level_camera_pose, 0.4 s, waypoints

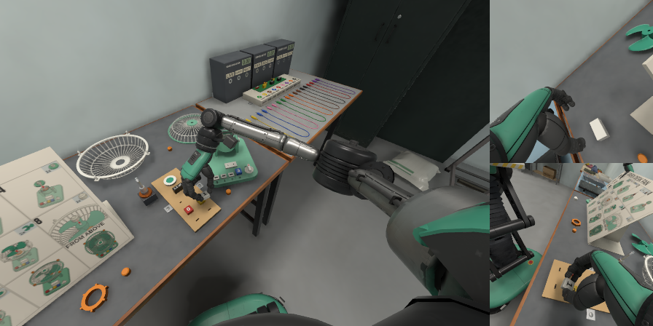R -110 454 303, 19 96 -19, -79 4 -61, 18, tips 15 31 124, 23 63 125, 6 63 125, -10 42 57, -22 42 51. L -803 366 -70, 0 100 0, 66 0 -75, 62, tips 15 -8 124, 24 -86 126, 6 -85 125, -10 -40 66, -21 -40 59. Base. Camera 530, 2 72 69, 100 -3 0
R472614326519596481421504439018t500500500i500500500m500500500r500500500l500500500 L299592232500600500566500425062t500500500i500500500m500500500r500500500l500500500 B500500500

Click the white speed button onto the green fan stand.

R480609343508599494409505459003t500510497i500495499m500494498r499501499 L299591232500600500566500425062
